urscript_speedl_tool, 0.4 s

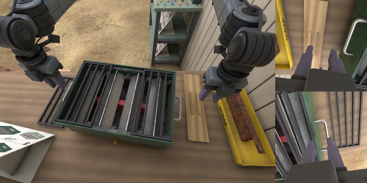R -290 409 279, 0 100 0, -99 0 17, 26. L 238 417 228, 0 100 -1, -98 0 18, 34. Base. Camera 640, -1 86 51, 100 1 0

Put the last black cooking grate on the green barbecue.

speedl(in_tool([0.013, 0.225, 0.037, 0.00, 0.00, 0.00]), a=5) # right
rq_move(185) # right
speedl(in_tool([0.000, 0.000, 0.000, 0.00, 0.00, 0.00]), a=5) # left
rq_move(163) # left
set_base([0.000, 0.000, 0.000])
